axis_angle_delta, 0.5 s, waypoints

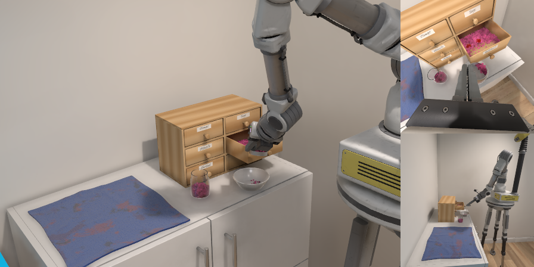R 413 114 137, 72 -24 -65, -50 -83 -25, 2. Camera -443 902 662, 75 -54 -38, -60 -80 -5

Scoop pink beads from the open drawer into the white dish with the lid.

position: 0.5 1.9 -4.0; rotation: 0.29 0.36 0.89 5.5; gripper: 0.0
